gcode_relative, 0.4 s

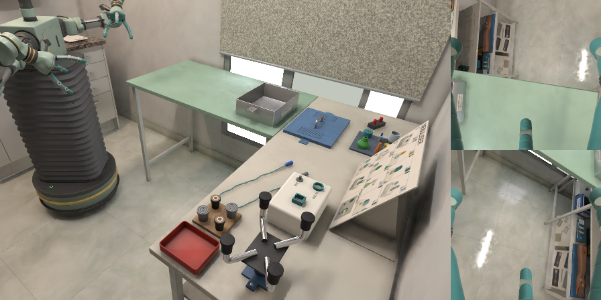R 366 -444 254, 59 52 -62, 69 -73 4, 142, tips 0 -82 147, 71 41 147, -71 41 147. L 440 79 317, 11 -73 -67, -95 11 -28, 142, tips 0 82 147, 71 -41 147, -71 -41 147. Base. Camera 942 -1667 705, 7 82 -57, 100 -6 4

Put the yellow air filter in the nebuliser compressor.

T1 G91 G1 X-1.5 Y2.4 Z1.4
T2 G91 G1 X-1.5 Y2.5 Z0.3
M100 (base) 12.5 -9.2 -0.9
